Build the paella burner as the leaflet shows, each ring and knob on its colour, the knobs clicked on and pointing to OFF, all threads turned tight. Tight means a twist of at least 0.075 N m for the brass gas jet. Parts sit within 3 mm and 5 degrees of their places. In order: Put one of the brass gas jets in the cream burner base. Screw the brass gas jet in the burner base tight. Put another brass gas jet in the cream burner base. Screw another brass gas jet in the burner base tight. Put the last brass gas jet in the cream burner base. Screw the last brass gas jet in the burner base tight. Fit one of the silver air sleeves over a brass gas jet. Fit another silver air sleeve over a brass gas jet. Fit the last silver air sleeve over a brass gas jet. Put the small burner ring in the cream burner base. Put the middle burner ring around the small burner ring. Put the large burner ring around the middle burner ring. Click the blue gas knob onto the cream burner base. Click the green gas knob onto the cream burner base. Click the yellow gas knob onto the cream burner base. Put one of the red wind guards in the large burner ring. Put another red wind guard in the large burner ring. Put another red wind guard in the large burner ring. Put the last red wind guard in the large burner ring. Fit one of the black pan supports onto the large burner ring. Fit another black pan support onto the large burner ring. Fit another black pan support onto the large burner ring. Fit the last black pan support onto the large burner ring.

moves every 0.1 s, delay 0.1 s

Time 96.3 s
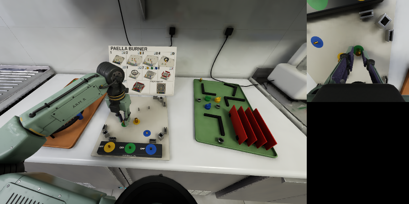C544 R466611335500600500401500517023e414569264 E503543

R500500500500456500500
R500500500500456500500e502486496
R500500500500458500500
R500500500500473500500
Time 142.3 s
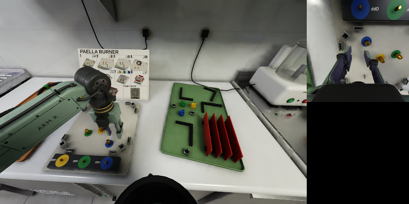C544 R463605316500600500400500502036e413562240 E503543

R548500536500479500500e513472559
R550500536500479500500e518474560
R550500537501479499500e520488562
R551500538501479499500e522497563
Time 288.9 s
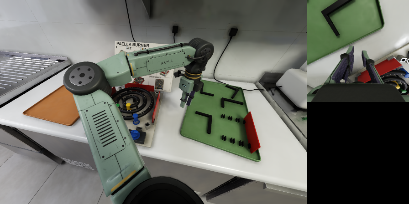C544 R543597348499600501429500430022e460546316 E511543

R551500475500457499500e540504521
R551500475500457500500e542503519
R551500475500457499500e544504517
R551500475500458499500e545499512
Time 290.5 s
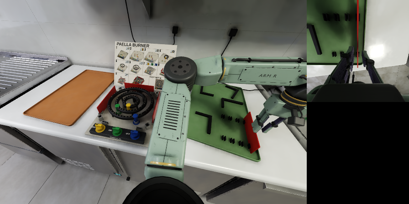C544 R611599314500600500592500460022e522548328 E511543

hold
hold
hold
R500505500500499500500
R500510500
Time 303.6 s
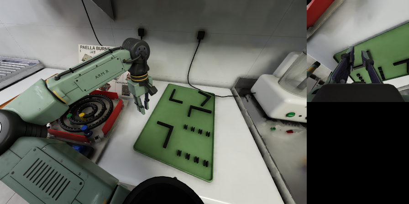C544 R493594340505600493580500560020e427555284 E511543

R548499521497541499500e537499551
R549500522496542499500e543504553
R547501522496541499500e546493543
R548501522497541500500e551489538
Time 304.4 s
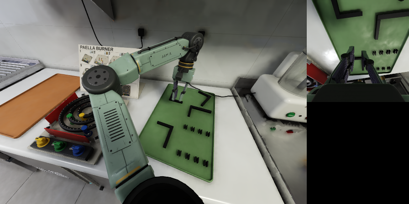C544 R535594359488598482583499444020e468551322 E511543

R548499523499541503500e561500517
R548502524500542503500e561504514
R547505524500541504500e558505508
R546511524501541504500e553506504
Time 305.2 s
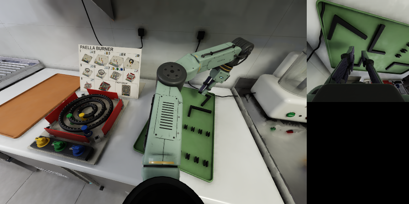C544 R577601378468595507474498403020e518554331 E511543

R537510519503532502500e527506495
R525504514503522501500
R515501510503514500500
R506499506502507499500
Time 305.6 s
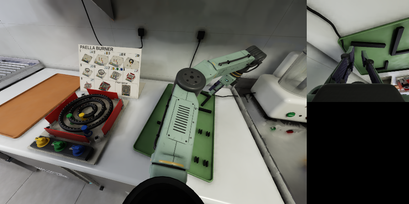C544 R593607386471593523434498425020e531558328 E511543

hold
hold
hold
hold
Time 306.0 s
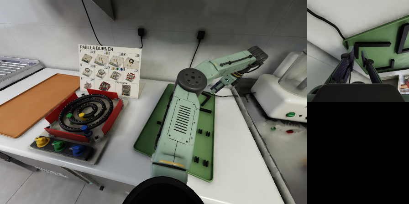C544 R595606387474593526429500430020e531558328 E511543

hold
hold
R499504503
R497508505500499500500
R496514507
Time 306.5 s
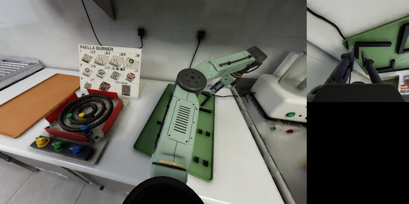C544 R594607388474593526429500429020e531558329 E511543

R495517508500499501500
R495517507
R496513504500500500500
R497508502
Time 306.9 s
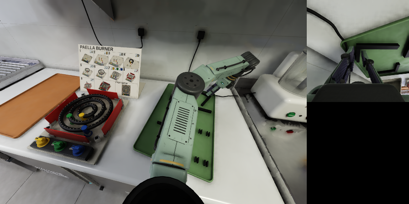C544 R592614391473593526430499428020e531562329 E511543

R499505501
hold
hold
R500500500500500500480
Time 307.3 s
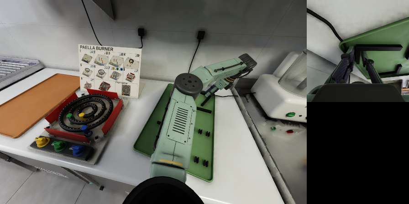C544 R592616391473593526430499428020e530563330 E511543

hold
hold
hold
hold
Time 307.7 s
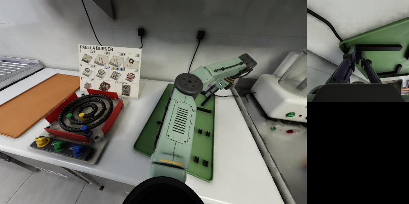C544 R592616391473593526430499428012e530563330 E511543

hold
hold
hold
hold
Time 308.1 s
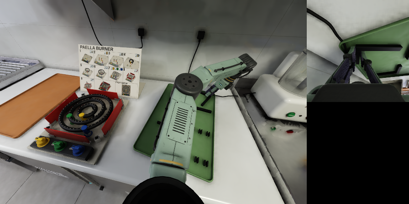C544 R592616391473593526430499428012e530563330 E511543

hold
R500494500
R500488500
R500479500e502488496
R500475499e502486495
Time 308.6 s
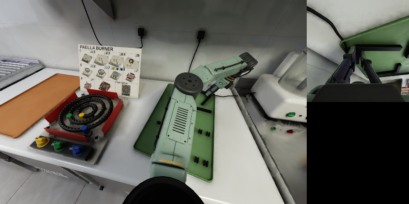C544 R592614391473593526430500428011e530562330 E511543

R500477499e504489496
R500484500e502493496
R500492500
hold
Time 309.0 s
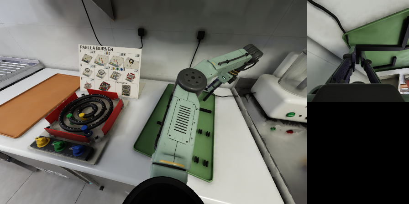C544 R592605391473593526430500428011e531557328 E511543

hold
hold
B500502500
B499507500
B498514499
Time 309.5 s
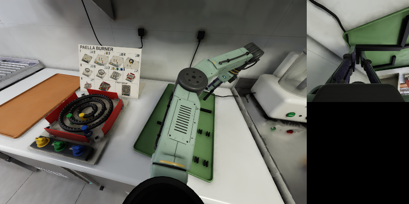C544 R592604391473593526430500428011e531557328 E511543

B497521499
B497528498
B497532498
B496536498
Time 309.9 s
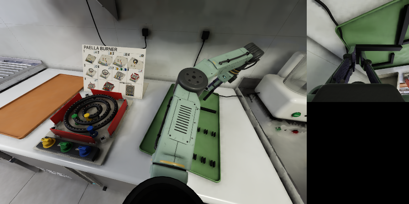C544 R592605391473593526430500428011e532557328 E511543

B495539498
B495540498
B495540498
B496538498
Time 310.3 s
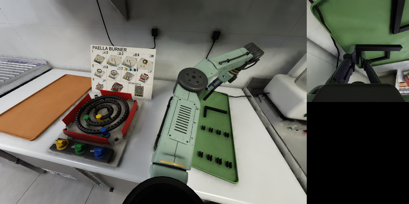C544 R592604391473593526430500428011e532557328 E511543

B496535498
B497531499
B497526499
B498519499
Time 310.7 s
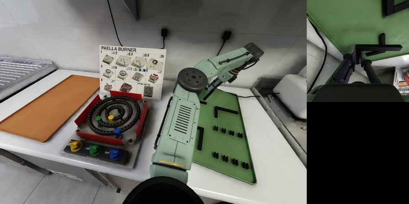C544 R592604391473593526430500428011e532557328 E511543

B498511499
hold
hold
hold
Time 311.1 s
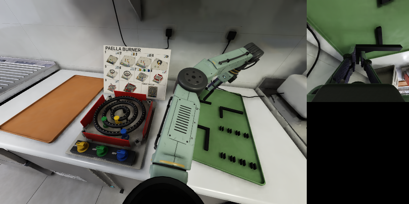C544 R592604391473593526430500428011e532557328 E511543

hold
hold
hold
hold
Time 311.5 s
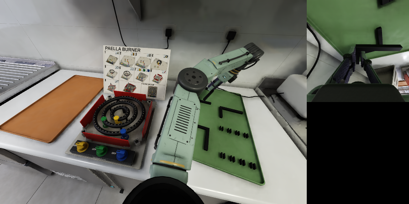C544 R592604391473593526430500428011e532557328 E511543

R495494499497498498500
R488488498493496494500
R477477498488493489500
R468467497483491483500
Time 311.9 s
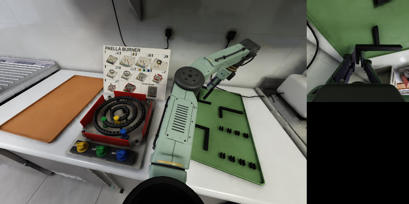C544 R588601390478596518433499426011e529556329 E511543

R459458496479488478500
R453452495477485474500
R450450495476485472500e453494501
R451453495477485471500e452498499
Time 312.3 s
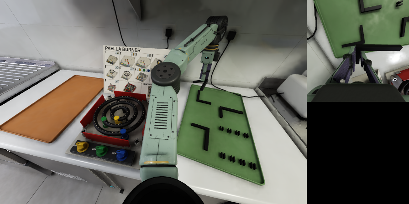C544 R571583389511599487447495415011e512554331 E511543

R451459495478485469500
R451468496480485469500
R449480497483485469500
R450489496486486472500e431541488
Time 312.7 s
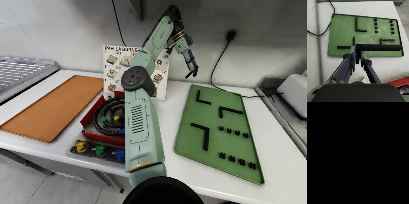C544 R550567387556577468463488408011e489557331 E511543

R449494496489486477500e436539482
R449497497493487484500e447532479
R448499497496487491500e454523477
R449499497498488497500e462513477
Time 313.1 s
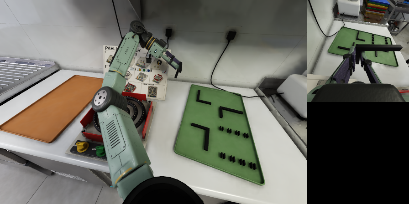C544 R528565386581552474479485403011e462573325 E511543

R450499498500488499500e466507477
R449500498500488500500e468505475
R448500498499488500500e471504474
R450500497499488500500e474502476
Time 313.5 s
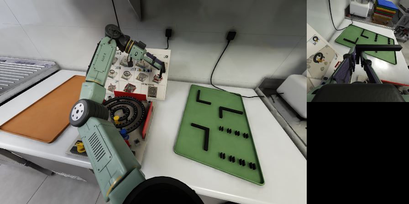C544 R506565386585551490497485401011e446577315 E511543

R451499497500489500500
R449499497500488500500
R448500498499488500500e482501478
R448500498500488500500e482498476
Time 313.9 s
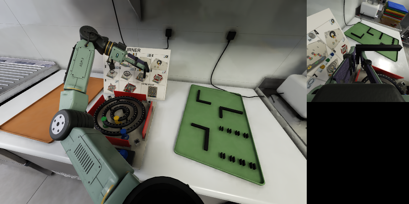C544 R485565385586551505515484402011e436579304 E511543

R449501498500488500500
R450503497500488500500
R450512498499488500500
R448521498500487500500e486510476
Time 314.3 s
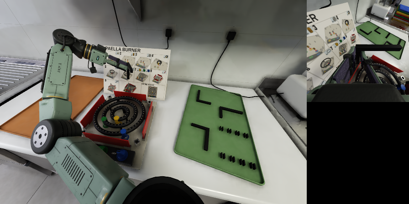C544 R462567384583551520532485407011e429579295 E511543

R450532498500488500500e487515475
R451540497500488500500e489521477
R457541498500489500500e492522481
R464536498500491500500e495519484
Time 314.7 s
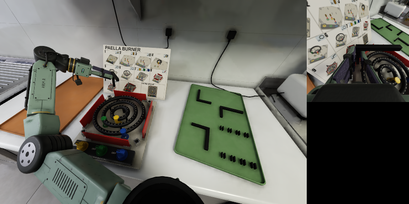C544 R441581383579551535549484414011e423585286 E511543

R477527498499494500500e497513490
R487516500
R495506500500499500500
hold
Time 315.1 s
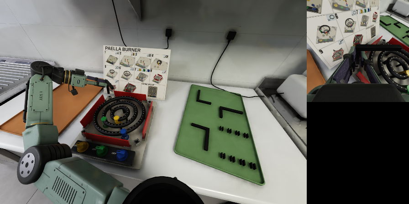C544 R432591383576551541555484418011e422591281 E511543

hold
hold
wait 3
R500508499499500499500
R499516498
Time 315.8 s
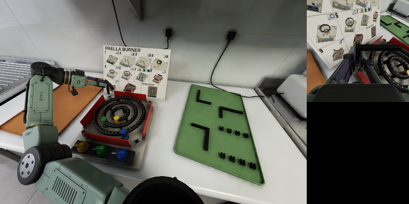C544 R432592383576551541555484418011e422592281 E511543

R499514499499500499500
R500506500
R501501501
R501500502
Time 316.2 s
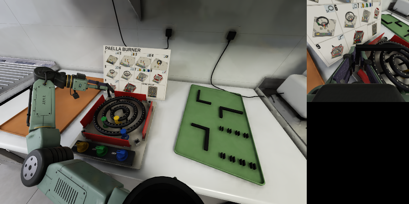C544 R432597383576551540555483418011e422595281 E511543

R500500503
R500500502
R500501500503499499500
R500502498506499499500
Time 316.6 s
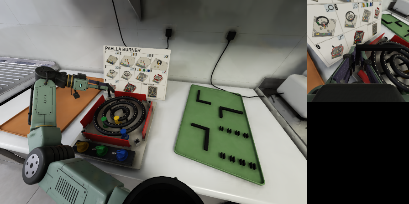C544 R432597383576551540555482418011e422594282 E511543

R499504495509500498500
R498504494510500498500e498517484
R498506494510500497500
R498507494509500498500
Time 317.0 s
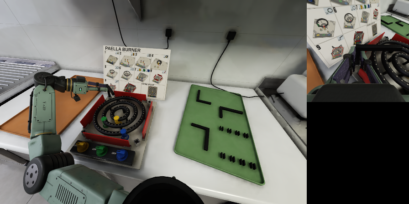C544 R432598382577545546555490417011e422601277 E511543

R499509496507500498500
R500509497504500499500
R499508498
R499506499
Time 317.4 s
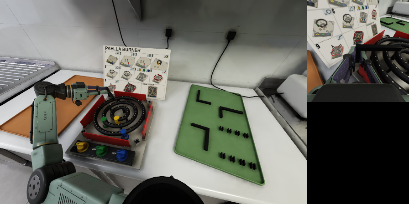C544 R431602380578538550555498416011e422608273 E511543

R500504500
hold
hold
R500501500500500500510
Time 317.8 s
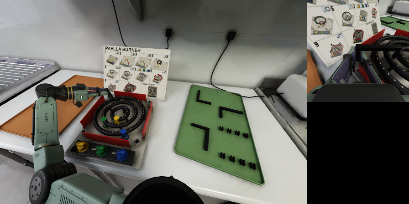C544 R431604380578538550555498416011e423609272 E511543

hold
hold
R500500500
hold
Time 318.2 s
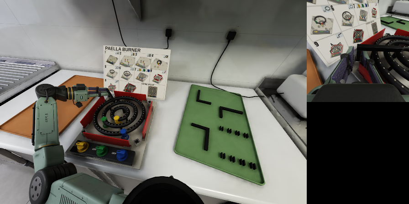C544 R431604380578537550555498416022e423609272 E511543

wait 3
R498498498500501501503
R495496497500502502500
R492492495501507506500
R491488494503512511500
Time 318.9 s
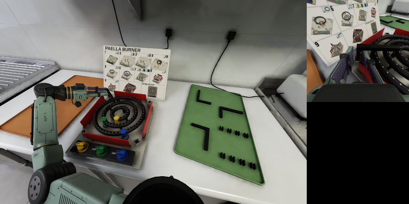C544 R430603379578539549554499416025e422608273 E511543

R492485494504518517500
R494483495504523522500
R498483497505526524500e508446531
R502486498505525524500e510454528
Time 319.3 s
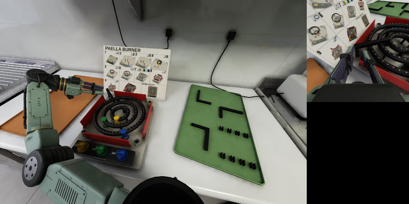C544 R427597376578554532529514405025e423592283 E511543

R506489499505526525500e511457523
R509492501504525524500e511459516
R511492502505526525500e509456509
R511493501505526524500e509462504
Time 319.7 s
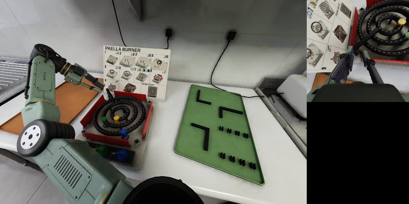C544 R429592376562578510485524404025e427573292 E511543

R511494501505525524500e507466499
R512495501505525524500e506470497
R512497501505525523500
R512501500505524522500
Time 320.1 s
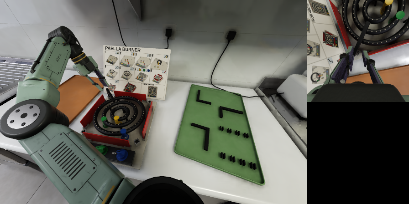C544 R434589377532595499443518420025e430558293 E511543

R510506501504520519500
R507511501503515515500
R505517500502509509500
R502519500501504503500e495506496
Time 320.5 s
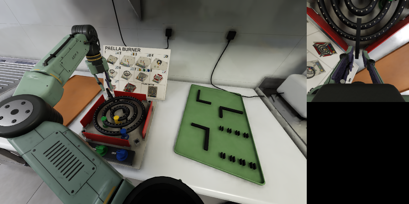C544 R438591377503600499418502442025e430554290 E511543

R500515500e497504498
R500509500500500500475
R500505500
hold
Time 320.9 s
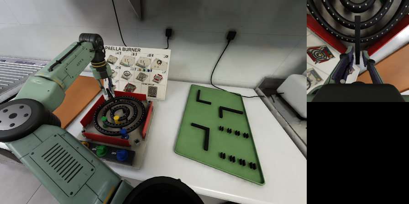C544 R439598377500600500416500445024e429556289 E511543

hold
hold
hold
hold
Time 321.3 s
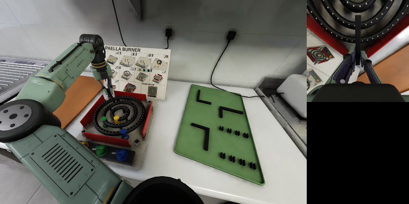C544 R439598377500600500416500445012e429556289 E511543

hold
hold
hold
R500497500
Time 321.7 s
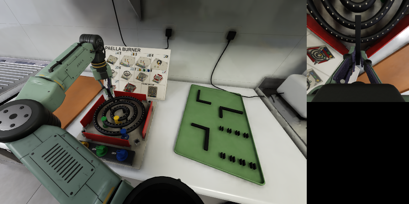C544 R439598377500600500416500445011e429556289 E511543

R500493500
R501486499
R501480498500498500500
R503474495500493500500
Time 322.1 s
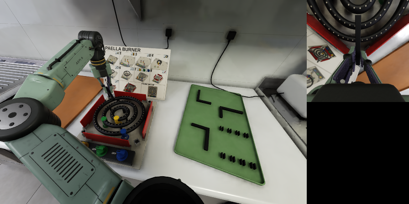C544 R439594377500600500417500445011e429555289 E511543

R507470490500487499500e503482493
R511472484501478499500e500480486
R514480480501471500500e497484481
R516489478501466500500e495487478
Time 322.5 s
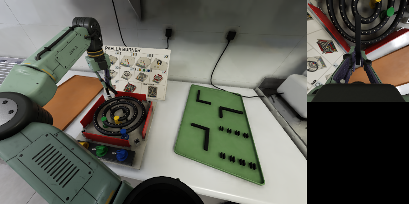C544 R442583372500600502433501426011e430548286 E511543

R517496477501464500500
R518499475501463499500e492499480
R518499475501462500500e492502480
R517500476501463500500e493503484
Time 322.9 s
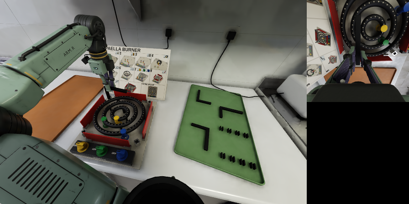C544 R449582361498600504480503402011e427545276 E511543

R518500475501463500500e494502485
R517499475501463500500e497497486
R518499475500462501500e498497488
R518499476500463501500e498499492
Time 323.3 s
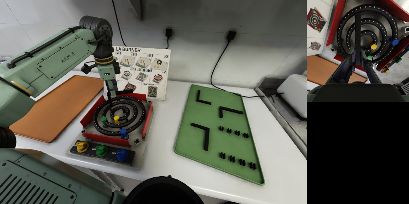C544 R457581351495600504535506407011e424545269 E511543

R518500476500463501500e498501493
R517500475500462501500e498501494
R517500475500463501500e499500496
R518499475499462501500e499499497
